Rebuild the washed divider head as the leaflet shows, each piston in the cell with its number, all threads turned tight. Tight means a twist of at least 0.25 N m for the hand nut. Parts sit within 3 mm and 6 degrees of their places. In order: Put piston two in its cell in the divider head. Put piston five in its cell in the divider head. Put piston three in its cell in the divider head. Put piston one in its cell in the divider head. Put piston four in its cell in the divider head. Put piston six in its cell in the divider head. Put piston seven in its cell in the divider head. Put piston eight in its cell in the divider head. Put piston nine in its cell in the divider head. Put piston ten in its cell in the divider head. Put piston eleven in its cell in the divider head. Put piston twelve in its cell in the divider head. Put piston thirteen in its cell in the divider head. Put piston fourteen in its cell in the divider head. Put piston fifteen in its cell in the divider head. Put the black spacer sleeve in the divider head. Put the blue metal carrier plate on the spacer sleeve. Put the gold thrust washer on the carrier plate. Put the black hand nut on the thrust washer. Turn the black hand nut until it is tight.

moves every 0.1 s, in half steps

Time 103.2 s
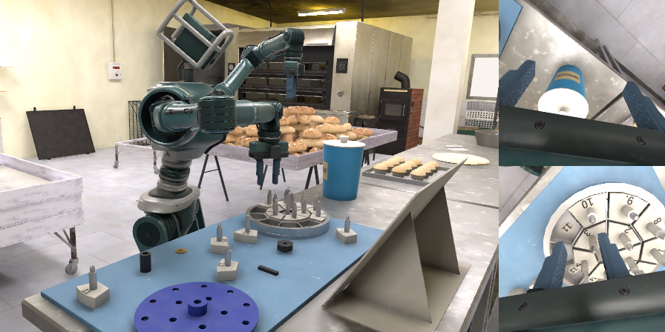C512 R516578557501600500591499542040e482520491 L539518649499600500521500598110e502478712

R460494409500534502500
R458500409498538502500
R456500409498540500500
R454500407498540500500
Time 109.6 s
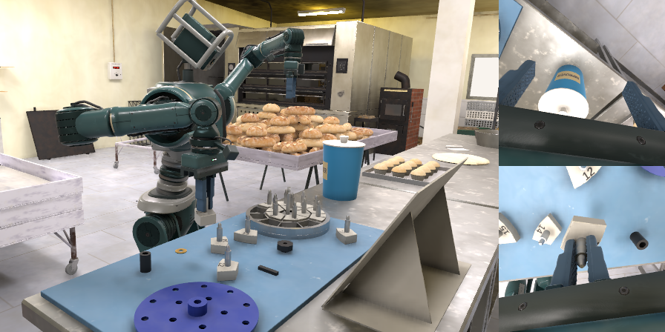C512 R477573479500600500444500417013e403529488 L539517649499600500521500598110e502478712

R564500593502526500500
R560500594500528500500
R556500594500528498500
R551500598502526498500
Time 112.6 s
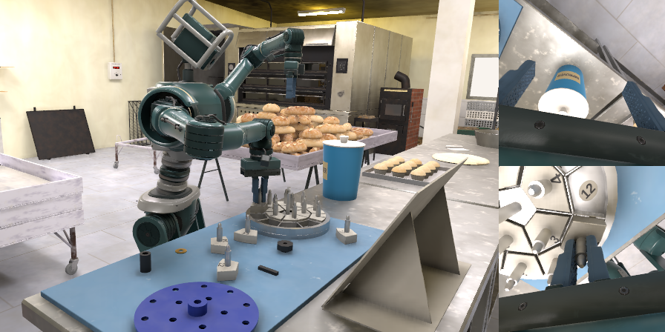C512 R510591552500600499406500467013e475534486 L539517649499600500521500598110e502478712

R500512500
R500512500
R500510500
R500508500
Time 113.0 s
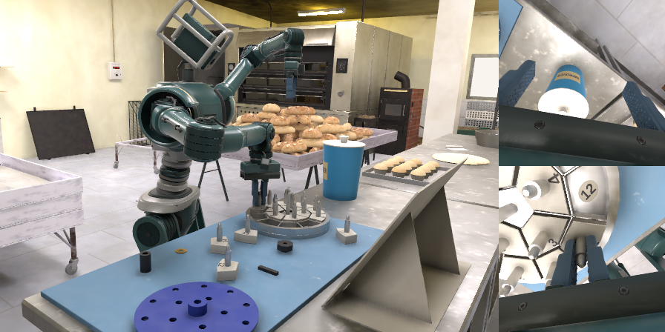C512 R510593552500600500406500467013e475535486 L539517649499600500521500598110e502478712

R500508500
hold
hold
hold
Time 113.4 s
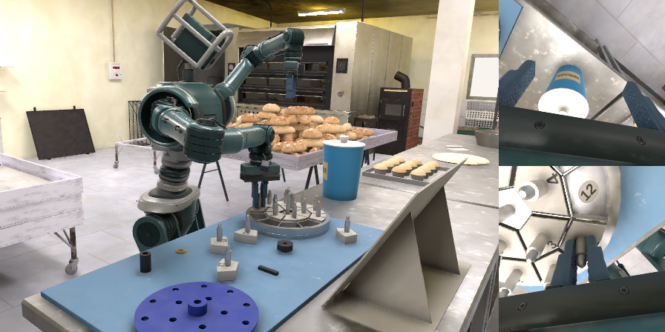C512 R510594552500600499406500467013e475536486 L539517649499600500521500598110e502478712

R500500500502500500512
hold
hold
R500496500
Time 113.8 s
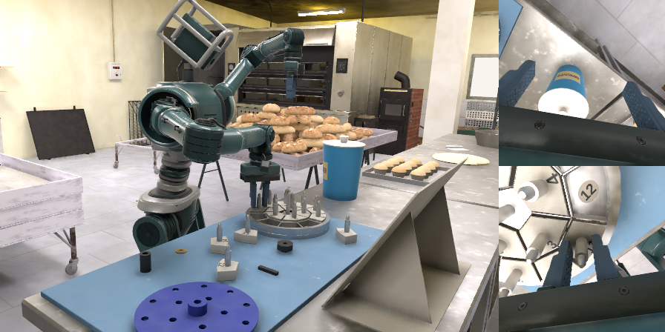C512 R510594552500600500406500467025e474536486 L539517649499600500521500598110e502478712

R500482500
R500462500
R500438498
R498424494500500500515
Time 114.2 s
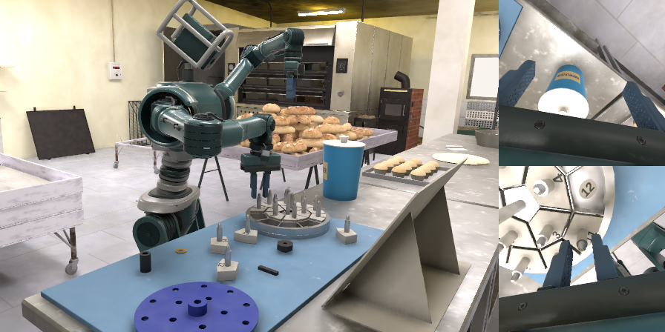C512 R510585552500600500406500467025e474533486 L539517649499600500521500598110e502478712

R492440465500502500500
R487468431500504500500
R481488404500506500500
R477496392498508500500
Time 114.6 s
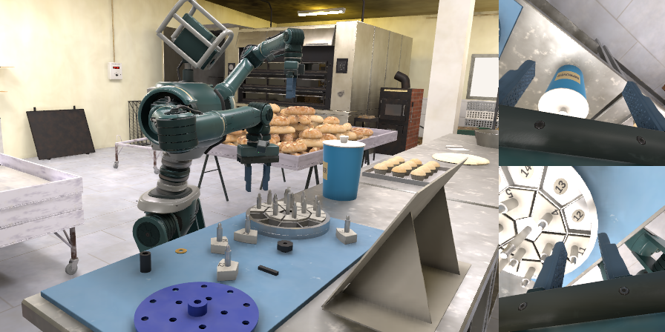C512 R506578537501600501405501470040e461530481 L539517648499600500521500598110e502478712

R478500388498508502500
R478500388500508502500
R478500388500508500500
R478500388498508500500
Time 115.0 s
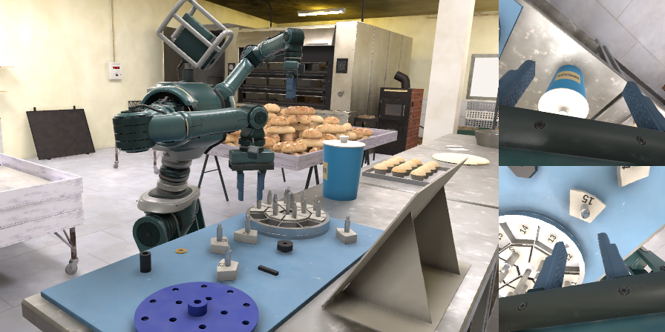C512 R501578513500600501403500476040e438529478 L539517649499600500521500598110e502478712

R478502386498508500500
R478502386498508500500
R478506388498508500500
R478510388498508500500
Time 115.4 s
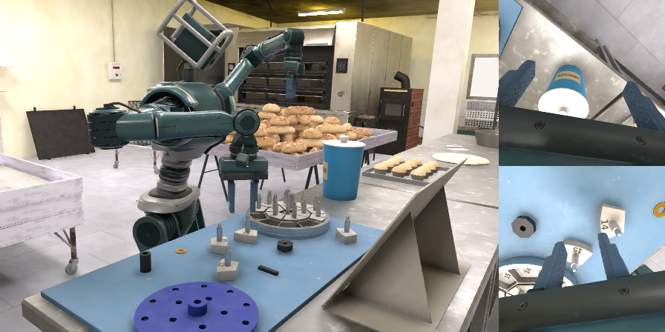C512 R496579490500600500402500481040e424529480 L539517649499600500521500598110e502478712

R478518390500508500500e468502506
R477520392500508500500e478504504
R479518396498508500500e486502501
R482514409498506500500e494500500
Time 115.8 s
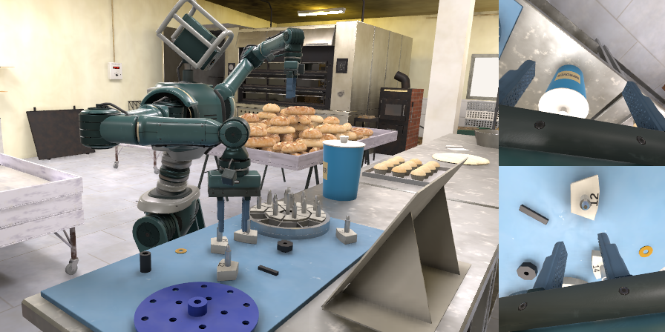C512 R492583470500600501401500486040e418529481 L539517649499600500521500598110e502478712

R487510433e500502500
R493504461
R497500484
hold
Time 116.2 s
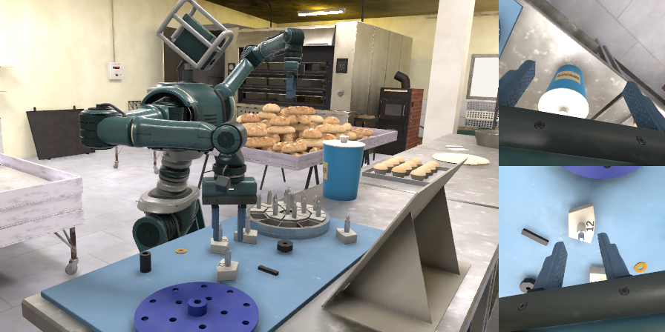C512 R490584460500600501401500488040e418529481 L539517649499600500521500598110e502478712

hold
R500500500
R500502500500502500495
R500514500
R500528500498500500492
R500548500
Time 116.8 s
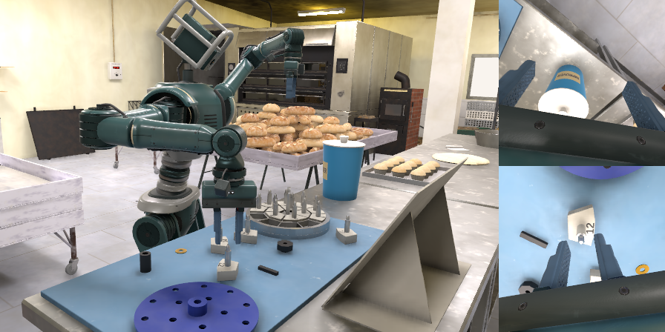C512 R490587460500600500401500488031e418529481 L539517649499600500521500598110e502478712

R500560502500500500495
R500554502
R502536500
R502516500
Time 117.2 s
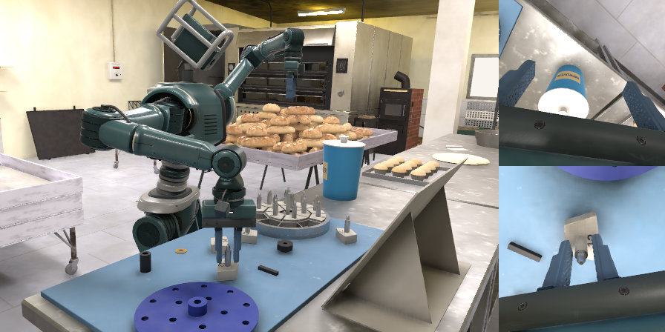C512 R490597460500600500401500488026e419529481 L539517649499600500521500598110e502478712

hold
hold
R500500500500500500474
hold
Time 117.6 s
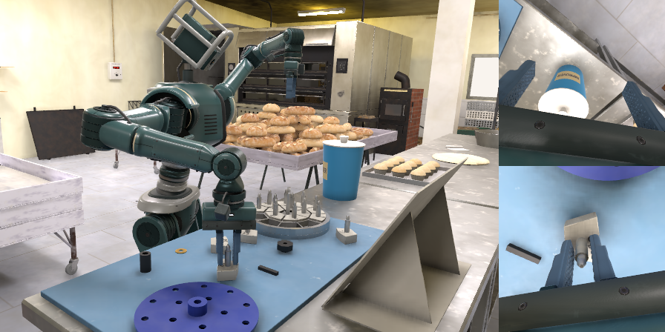C512 R490598461500600500401500488021e419529481 L539517649499600500521500598110e502478712

hold
hold
R500496500
R500482500
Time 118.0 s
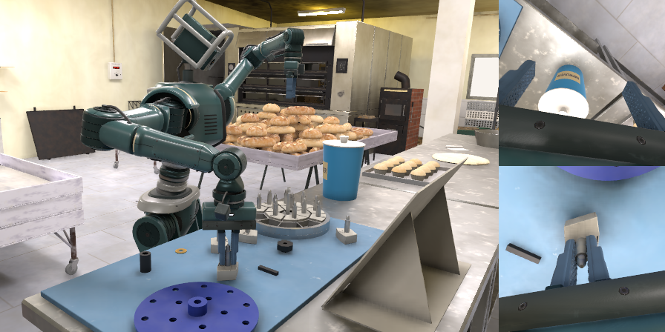C512 R490597460500600500401500488013e419529481 L539517649499600500521500598110e502478712

R500462502
R501432508500496500500
R505408518500494500500
R511406541500490500500
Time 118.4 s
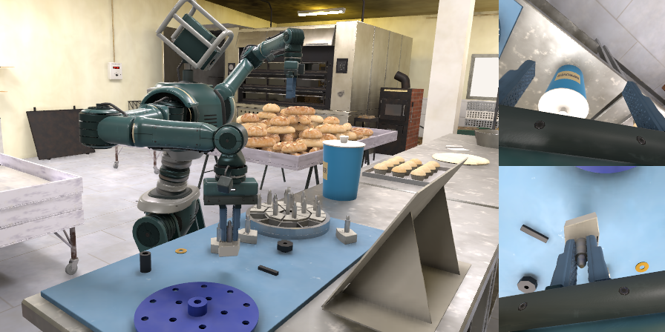C512 R490582463500600500401500485013e418529481 L539517649499600500521500598110e502478712

R516424565500486500500
R522450588500484500500
R525474602500486500500
R525490608500486502500
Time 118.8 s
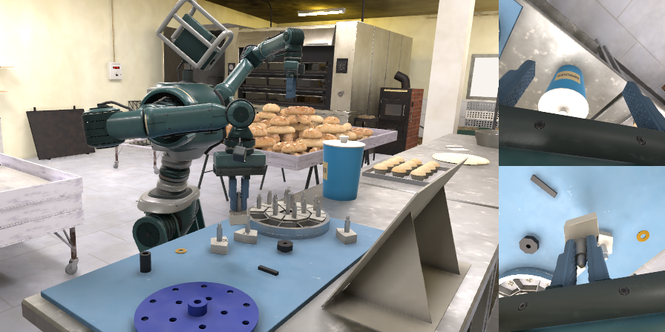C512 R495573479501600499403500476013e421528481 L539517649499600500521500598110e502478712

R524498610502484502500
R527500608502484500500
R527502608502486500500
R526502610502486500500e567500493
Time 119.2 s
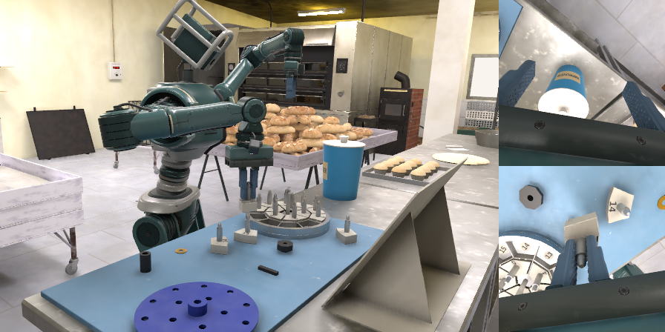C512 R501573504500600499406499465013e430529479 L539517649499600500521500598110e502478712

R526500610502484500500e577494495 Le500498502
R527500608502484500500e584492500
R525502606500486500500
R525516604500486500500
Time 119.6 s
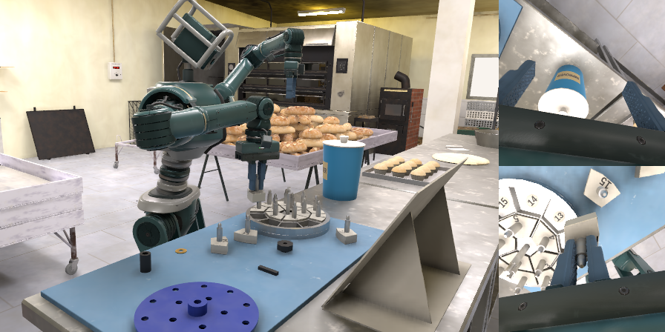C512 R506573524500600499410499456013e448528478 L539517649499600500521500598110e502478712

R522532594502486500500
R514552563
R506562530502496498500
R501552508
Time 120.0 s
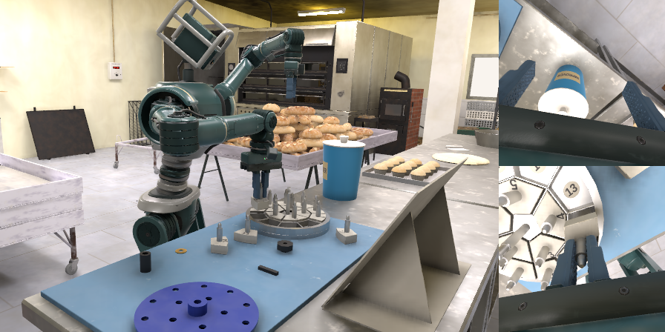C512 R509583538500600500414500450013e462531481 L539517649499600500521500598110e502478712

R500534502
R500516500
hold
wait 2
R500500500
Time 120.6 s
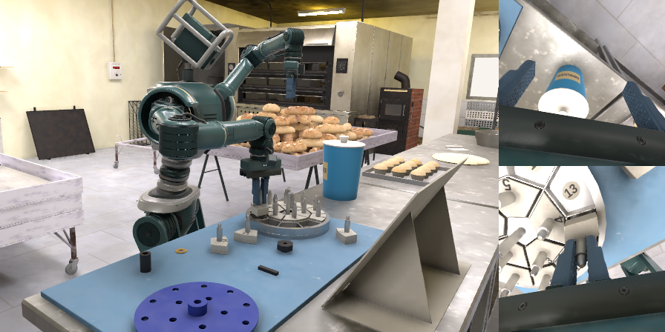C512 R509588538500600500414500450013e461533481 L539517649499600500521500598110e502478712

R500502500
R498506500
R498508498
R498510498
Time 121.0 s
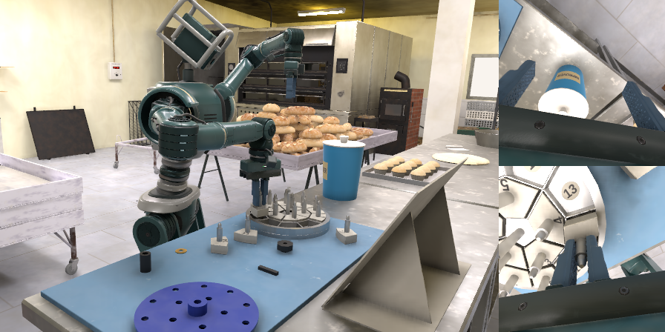C512 R509589538500600500414500450013e461534481 L539517649499600500521500598110e502478712

R498510500
R500510500
R500510500
R500512500
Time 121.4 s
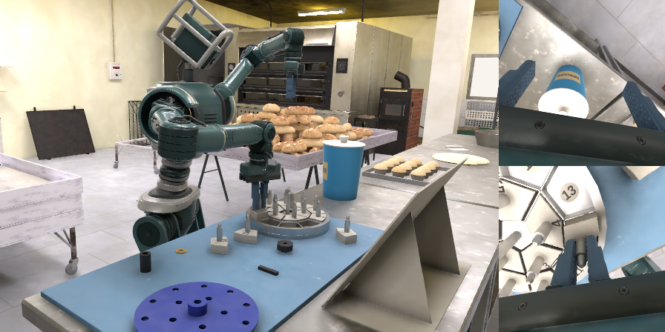C512 R509591538500600500414500450013e461534481 L539517649499600500521500598110e502478712

R500512500
R500512500
R500510500
R500508500
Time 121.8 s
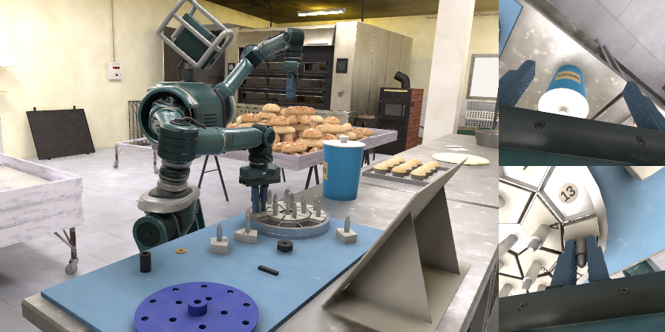C512 R509594538500600500414500450013e461535481 L539517649499600500521500598110e502478712

R500506500
R500504500
hold
hold
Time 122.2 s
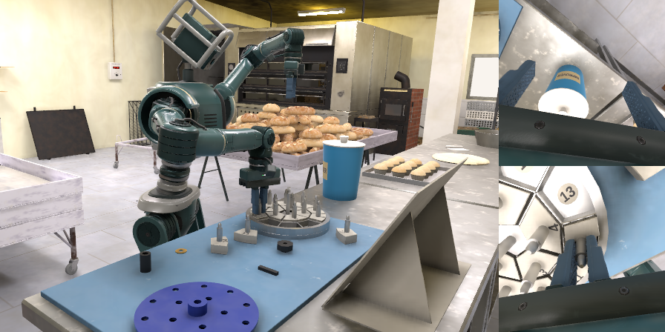C512 R509595538500600500414500450013e461536481 L539517649499600500521500598110e502478712

R500500500500500502512
hold
hold
R500498500
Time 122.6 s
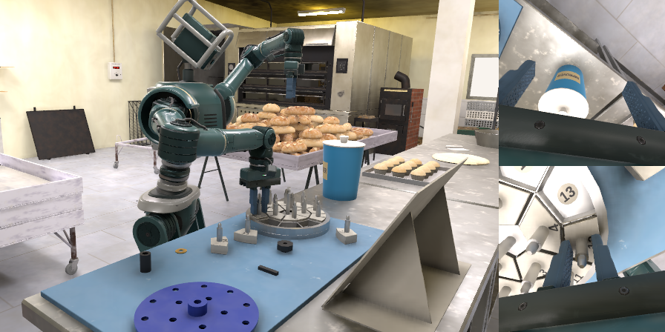C512 R509595538499600500414499450025e461536481 L539517649499600500521500598110e502478712

R500484500e502488500
R500466500e500478498
R500440500e502476500
R504428498500500500515
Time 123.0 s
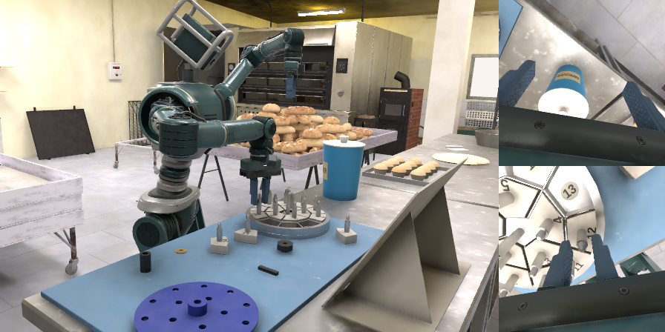C512 R509588538499600500414500450025e461532481 L539517649499600500521500598110e502478712

R525440490500502500500
R552464480500504500500
R578484471500506500500
R595494464500508500500
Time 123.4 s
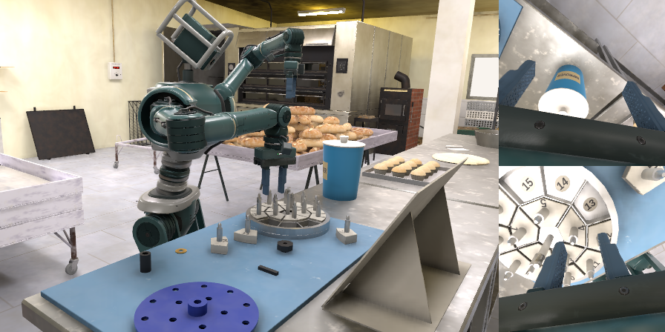C512 R521579533500600500412500452040e466530482 L539517649499600500521500598110e502478712

R601500463500510500500
R601504461500510500500
R601510461498510500500e554498526
R601516461498510498500e554498530
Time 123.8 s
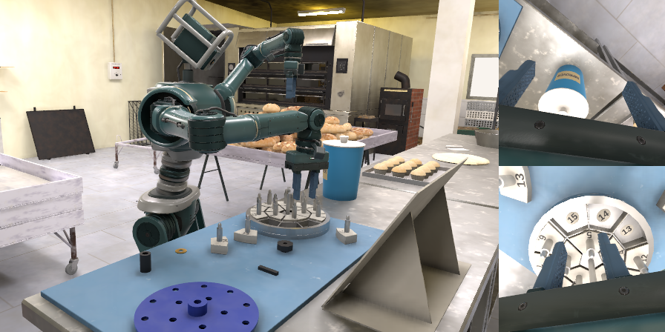C512 R542580525499600500409499459040e477530487 L539517649499600500521500598110e502478712

R601518463498510498500
R599522463500510498500
R593520466500510498500
R580516469498508498500
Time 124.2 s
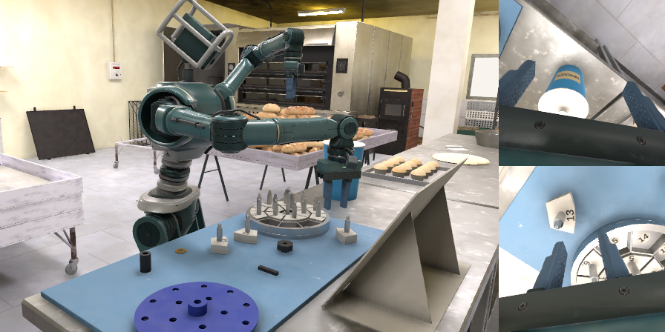C512 R561583517499600501406499466040e489531495 L539517649499600500521500598110e502478712

R560508478
R535504486
R517502493
hold
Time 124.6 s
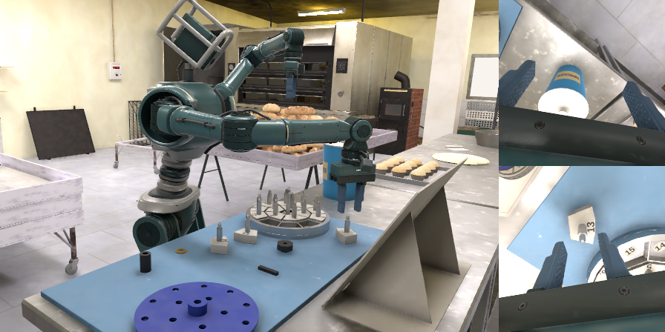C512 R568584515499600500406499466040e495531501 L539517649499600500521500598110e502478712

R500500500500500500500
hold
R500502500500502500495
R500514502
R498530502500500500495
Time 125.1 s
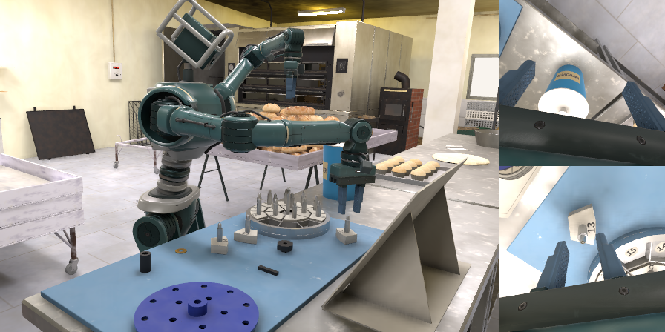C512 R568586515500600500406500467031e495532501 L539517649499600500521500598110e502478712

R496548502
R498560502500500500495
R498554502
R500536502
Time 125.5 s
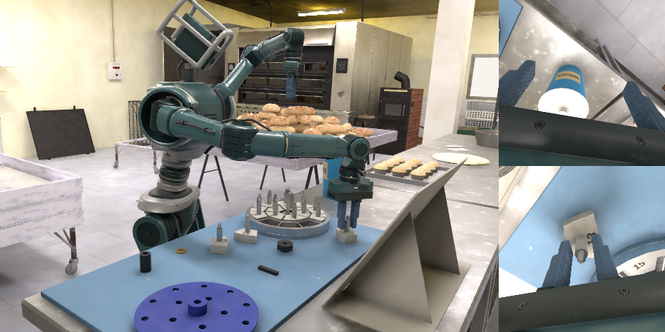C512 R567596515499600500406499467026e495537501 L539517649499600500521500598110e502478712

R500518502
hold
R500500500
R500498498500500500474
hold
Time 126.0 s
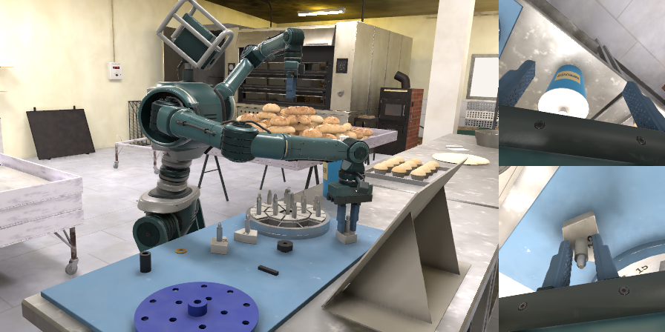C512 R567598515499600500406499467026e495538501 L539517649499600500521500598110e502478712

hold
hold
hold
hold
R500498500
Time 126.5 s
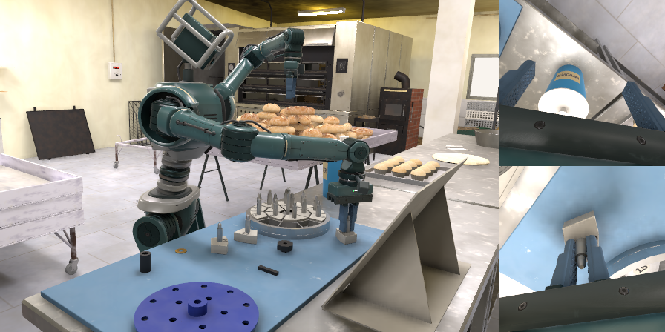C512 R567598515499600500406499467013e495538501 L539517649499600500521500598110e502478712

R500484500
R500464500500498500500
R494434502500492498500
R486412503500484500500
